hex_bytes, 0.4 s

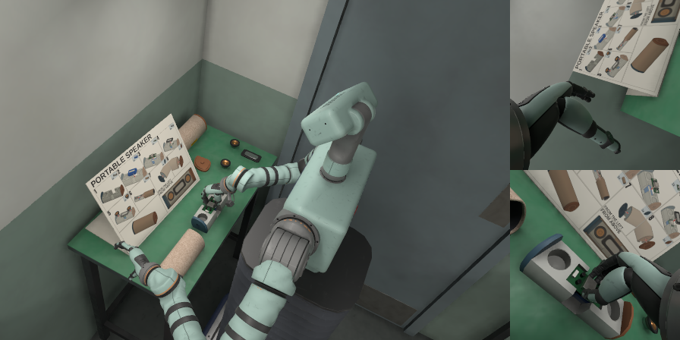R 54 1219 969, 4 100 -3, -91 5 42, 20, tips 13 23 104, 18 55 105, 3 56 105. L -185 1130 645, -58 79 19, 46 51 -72, 81, tips 13 10 103, 18 -89 104, 3 -89 105. Base. Camera 1263, 13 72 69, 98 -18 0

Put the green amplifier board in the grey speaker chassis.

7F97FE8597A480E7FFBC27E57048487FD8B182E80085A819800800800800800800000800800800800800800800800800800800800
